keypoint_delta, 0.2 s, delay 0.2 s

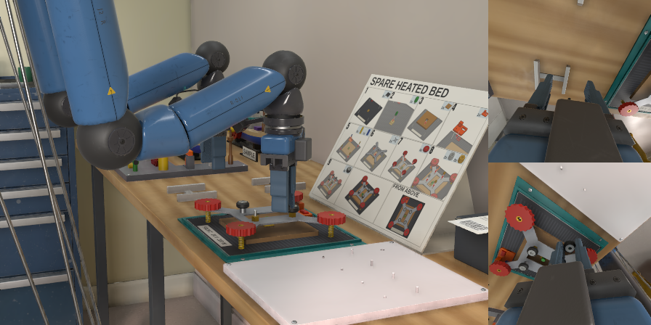R 67 330 1246, 0 100 -1, -38 0 -93, 23. L -70 329 1608, -1 100 1, 37 1 -93, 64. Base. Camera 405, 0 20 98, 100 0 0

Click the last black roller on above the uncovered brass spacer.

R465501554487500481511501522 L500500500 B500500500
